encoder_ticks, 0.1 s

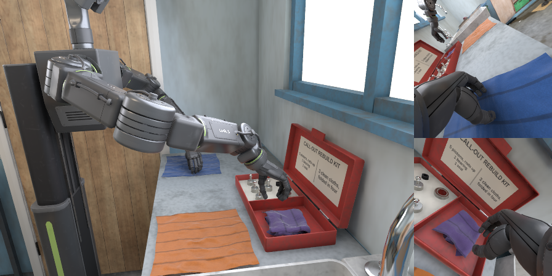R joints 72 51 -96 94 42 -49 64, 582 -241 126, -1 0 -100, 100 0 -1, 26, tips 13 20 104, 18 59 105, 4 59 105, -11 59 102, -23 61 92. L joints 55 69 -103 101 113 -23 -72, 364 261 12, 0 0 -100, -27 96 0, 40, tips 12 -12 104, 18 -65 105, 3 -65 105, -11 -66 102, -23 -68 92. Torso joints 816. Base. Camera 348 -926 514, 8 96 -28, 99 -9 -5
2864,2630,957,3120,2526,1489,2772,26,13,20,104,18,59,105,4,59,105,-11,59,102,-23,61,92,2672,2830,872,3197,3335,1782,1225,40,12,-12,104,18,-65,105,3,-65,105,-11,-66,102,-23,-68,92,816,0,0,2048

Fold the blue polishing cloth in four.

2865,2629,957,3119,2526,1489,2772,26,13,20,104,18,59,106,4,58,105,-11,59,102,-23,61,92,2688,2811,847,3212,3277,1808,1300,41,13,-13,104,18,-67,106,4,-66,106,-11,-66,102,-23,-68,92,815,0,0,2048
